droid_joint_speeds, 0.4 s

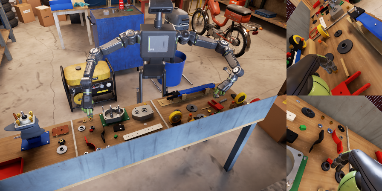R joints 59 62 -66 62 84 -43 -7, 578 -501 91, 0 1 -100, 100 4 0, 52, tips 15 14 124, 23 80 125, 6 80 125, -10 40 66, -22 39 60. L joints 48 77 -58 75 121 -69 -80, 430 460 114, 0 -1 -100, -42 91 -1, 67, tips 15 -6 125, 24 -87 126, 6 -87 125, -10 -41 66, -21 -39 59. Torso joints 440. Base. Camera 1603 -187 1089, -77 4 -64, 4 100 1

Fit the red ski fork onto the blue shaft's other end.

[0.00, 0.00, 0.00, 0.00, 0.00, 0.00, 0.00, 0.46, 0.000, 0.000, 0.000, 0.000, 0.000, 0.000, 0.000, 0.000, 0.000, 0.000, 0.000, 0.000, 0.000, 0.000, 0.000, -0.17, -0.06, -0.02, -0.13, 0.06, 0.23, -0.06, 0.30, 0.000, 0.000, 0.000, 0.000, 0.000, 0.000, 0.000, 0.000, 0.000, 0.000, 0.000, 0.000, 0.000, 0.000, 0.000, 0.000, 0.000, 0.000, 0.000]
